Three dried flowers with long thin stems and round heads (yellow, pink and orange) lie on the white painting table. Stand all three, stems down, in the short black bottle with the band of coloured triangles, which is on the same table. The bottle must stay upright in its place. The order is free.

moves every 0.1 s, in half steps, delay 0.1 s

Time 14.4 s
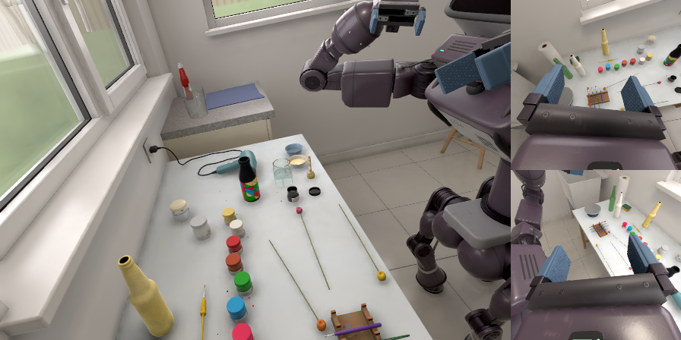C531 R584536451468529410406482528094e545578532 L562536348405531497508536593094e632583293

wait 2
L499502504502502499500
L497506510504504499500
L495510516507508496500
L493514523511510494500
L493516530514512493500
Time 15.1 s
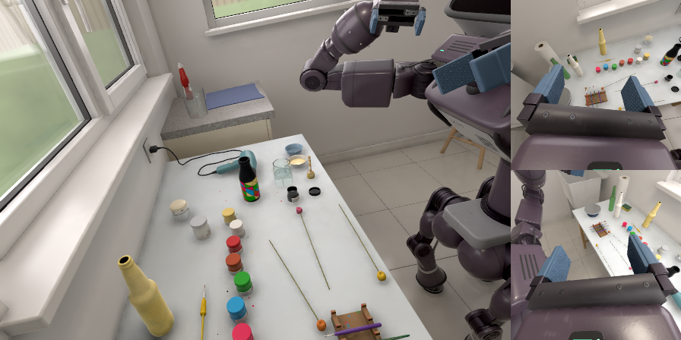C531 R584536452468529410406482528094e545578532 L561537349405532500511534593094e632583293

L493520536518516490500
L493524542521518488500
L496526550525520485500
L498528556528522482500
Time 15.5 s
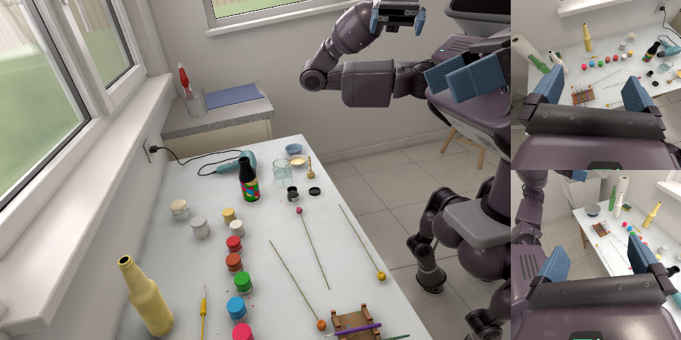C531 R584536452468529410406482528094e545578532 L560541356408537514523521595094e631583293

L501530559531522479500
L503532564536524477500
L506530568542524473500
L511528570546524467500
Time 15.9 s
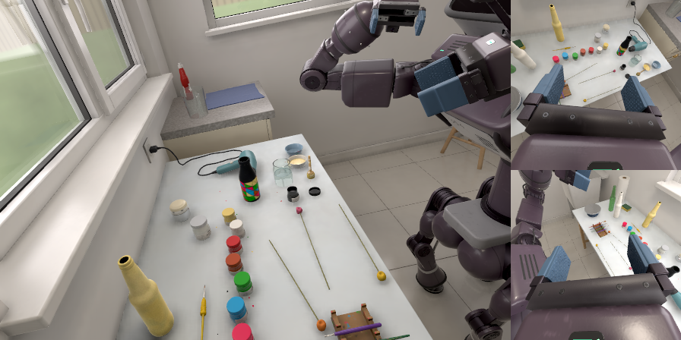C531 R584536452468529410406482528094e545578532 L560547368418544535538497592094e630582294

L518526570548524462500
L522520571552522459500e492504501
L524516570554520454500e494502500
L525510567558518448500e492500503
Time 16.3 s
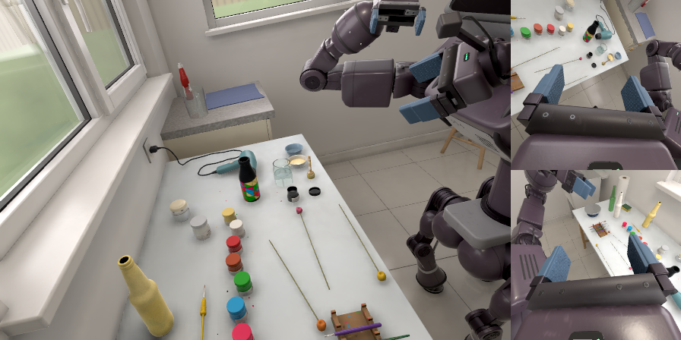C531 R584536451468529410406482528094e545578532 L562552382436546562546457578094e628583294

L524502564561518443500e490504501
L521496556563514436500e491500503
L517488549563512432500e491500503
L513482544564508427500e492504501
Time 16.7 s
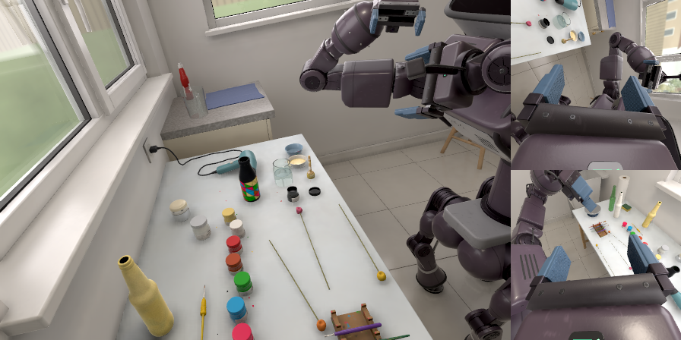C531 R583536451468529410406483528094e544578532 L567553395460534585527416547094e627582294

L503478535563506424500e488506502
L492478526563504417500e488506502
L479478518562500415500e488506502
L468480511562496411500e491502503
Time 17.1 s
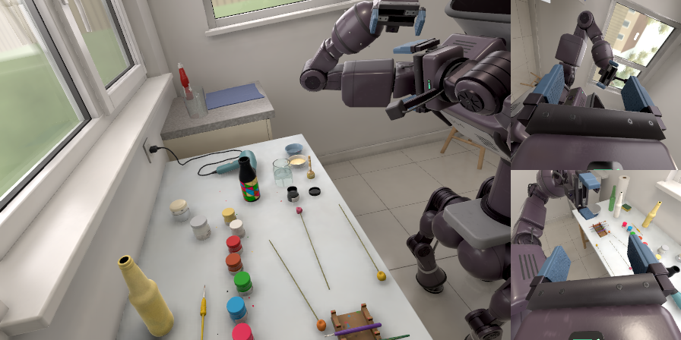C531 R584536452468529410406483528094e545578532 L568549403476510597478402505094e625583295

L457486504559494408500e491500503
L446496497559492406500e492500503
L435510490556490405500e491502503
L427522485555488403500e491502503
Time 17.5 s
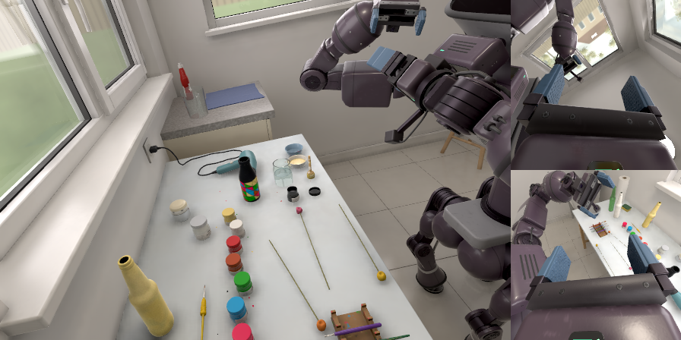C531 R584536452468529410406482528094e545578532 L560547404470485594427441467094e623583295

L424536482553486401500
L423552480551482402500
L426568477547480403500
L432584475543478403500
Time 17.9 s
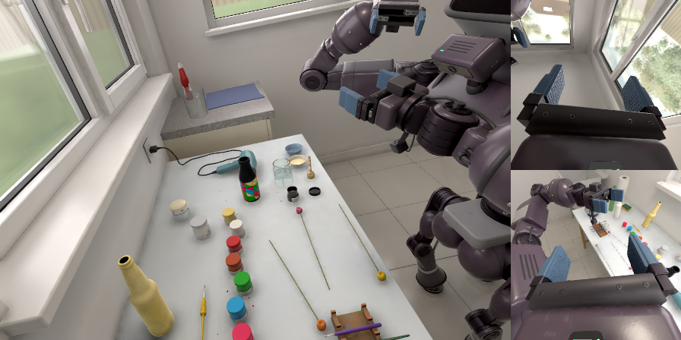C531 R584536452468529410406482528094e545578532 L545553400447479582415515450094e621583296

L440596472541476404500
L451604474538472407500
L462614475535470410500
L474618475531470411500
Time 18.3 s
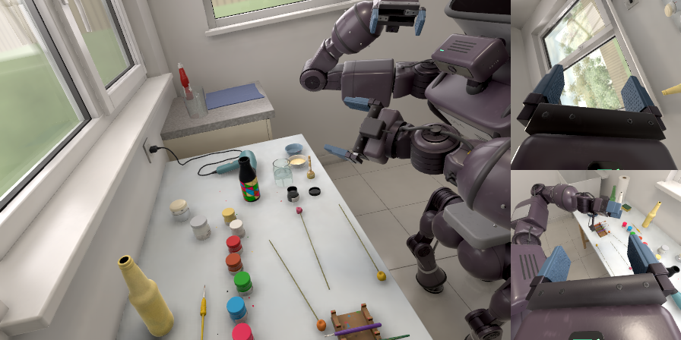C531 R584536452468529410406482528094e545578532 L532575394425503566463580454094e619584296

L489620474528470414500e496498501
L502618476523470418500e498490501
L514614478520470421500e496494501
L525610481516472425500e496498501
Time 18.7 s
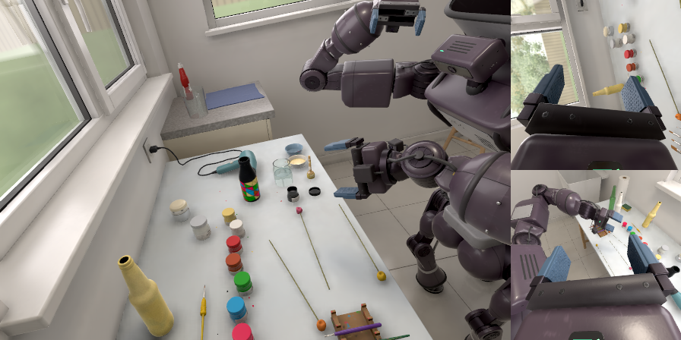C531 R584536452468529410406482528094e544578532 L530596390423533554517593467094e619584296

L534602482513472428500e497500499
L540594482509472434500e496498501
L544582485506474439500e494500502
L546574486506476443500e496500501
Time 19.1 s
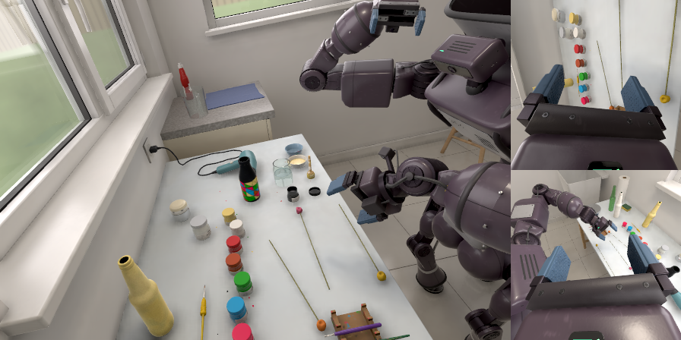C531 R584536452468529410406482528094e545578532 L536617386437563545565575485094e618583297

L547564488503478448500e497500499
L547556488501480453500e496498501
L544546491501484460500
L540538493500486464500
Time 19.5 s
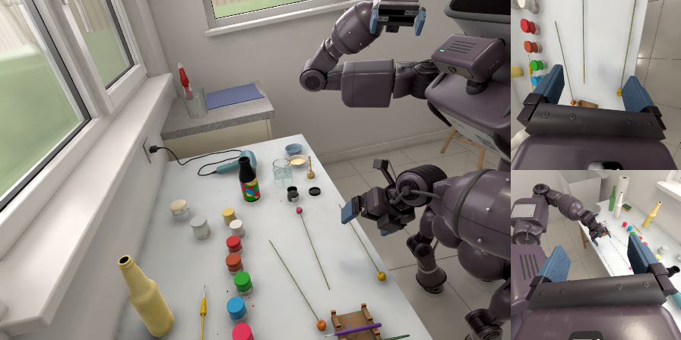C531 R584536451468529410406483528094e544578532 L546630383457582538589547500094e617583297

L535532492500488468500
L530524494498490475500
L524516496498492482500
L516510499500494487500
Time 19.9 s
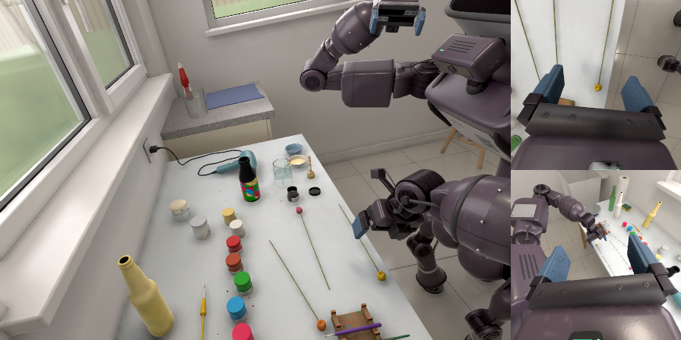C531 R584536452468529410406483528094e545578532 L553637382473590535596526508094e617584297

L508506497
L504504499501500496500
L502500499499500498500
hold
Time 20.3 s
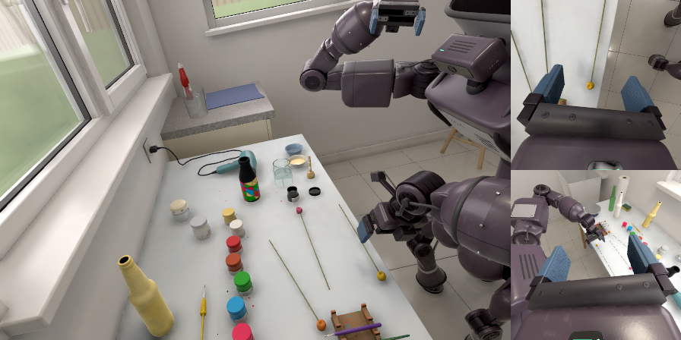C531 R584536451468529410406483528094e545578532 L555638381478591535597520511094e617584297

hold
hold
L497512503500500500460
L494526506500500500460e488508502
L488548515500500500460
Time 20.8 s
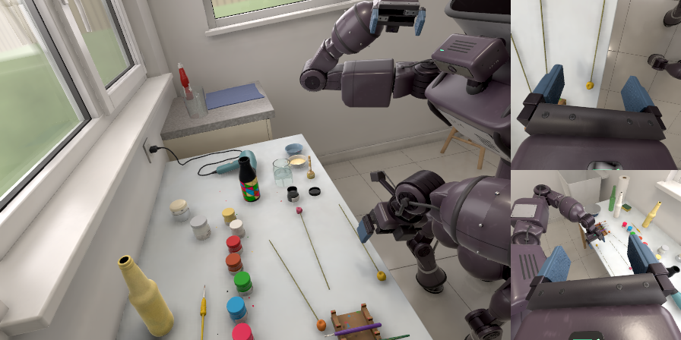C531 R584536452468529410406482528094e545578532 L555639382478591534597520511094e617584297

L484560520
L484570522500500500460
L484566520501500502460
L486556520501500502460
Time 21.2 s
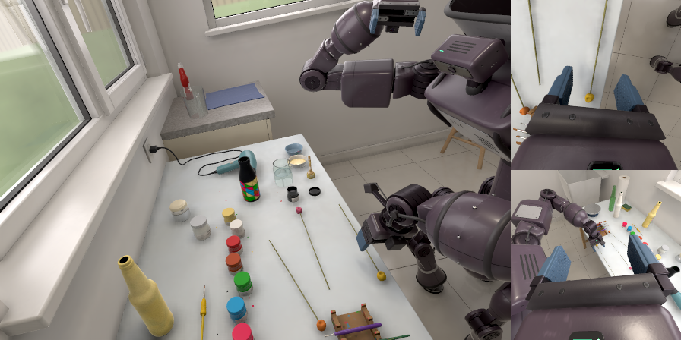C531 R584536451468529410406483528094e544578532 L552650385478591534597520511061e611591299

L489544517500500500469
L493530511
L496516506
hold
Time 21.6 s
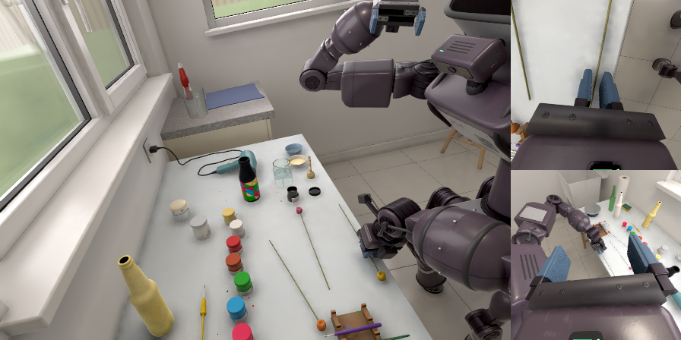C531 R584536452468529410406482528094e544578532 L550660388478591535597520510015e606599301

L500502500
L500502500500500500484
hold
hold
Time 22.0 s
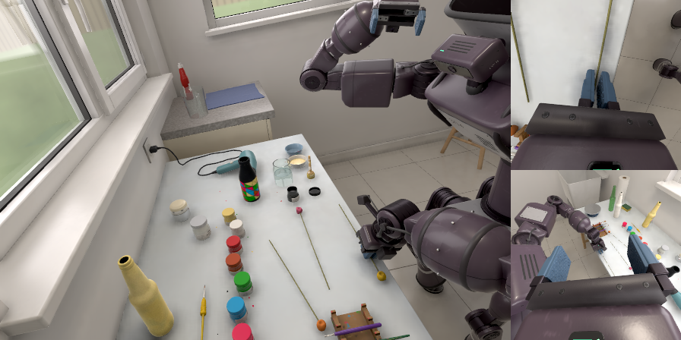C531 R584536452468529410406482528094e545578532 L550660389478591535597520510003e606599302

hold
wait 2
L498486501
L499466503
L494434508497502503500e492466503
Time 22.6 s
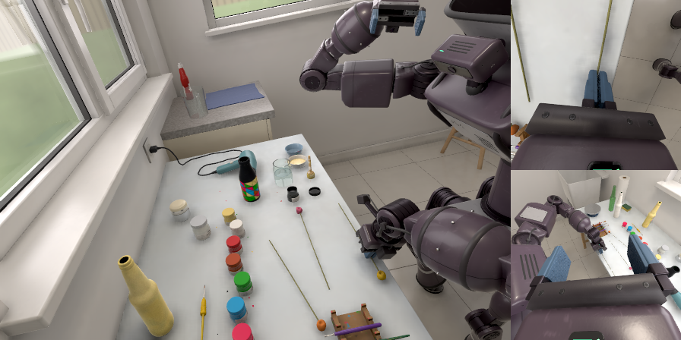C531 R584536451468529410406483528094e544578532 L550659389478591535597520510002e606599302

L488410515493504504500
L480398522484510508500
L476400527474516511500
L469402534469520515500
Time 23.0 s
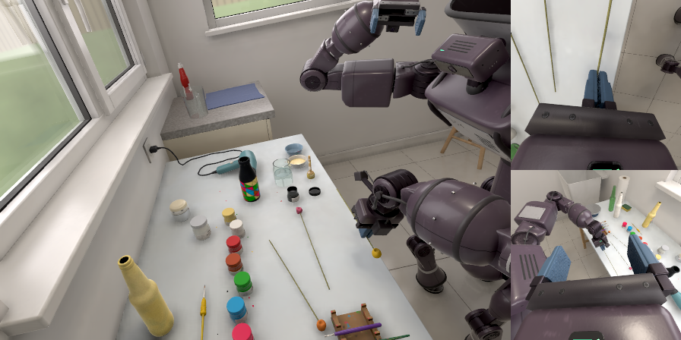C531 R584536451468529410406482528094e545578532 L547641392475593529597524504002e603592303

L466406537467520515500
L463408540467520515500e425464558
L459408546467520515500e422456567
L454408550467518515500e422454575
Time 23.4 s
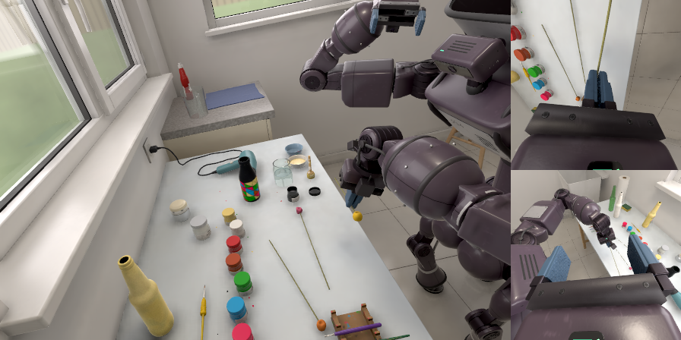C531 R584536451468529410406482528094e545578532 L540622399468594512593533484002e589587312

L451410553467518515500e427454582
L447412556468520517500e434450586
L447414561468520517500e441446588
L445418561468520517500
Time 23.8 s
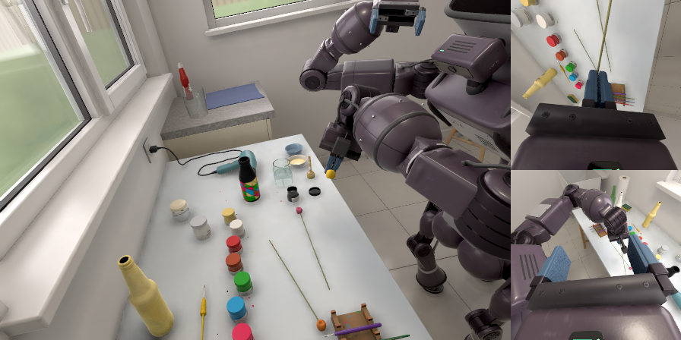C531 R584536451468529410406482528094e545578532 L530604410459591495586537464002e574577328

L441420563467518515500
L440420565470518517500
L439422568470520517500
L437426568468520517500e480442596
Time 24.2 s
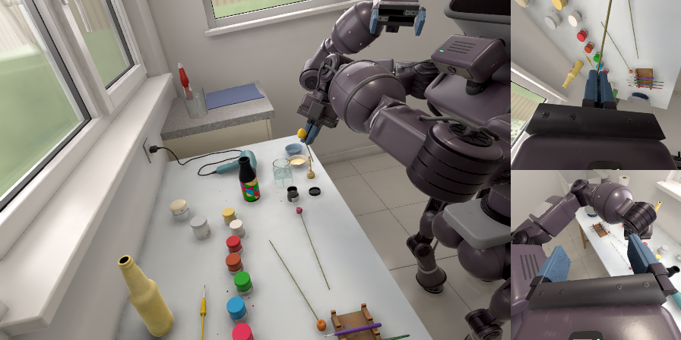C531 R584536452468529410406482528094e544578532 L518588423448583482576536446002e565567347

L435430569468520517500
L434434573468520517500
L432440572468520517500
L429446571468520517500
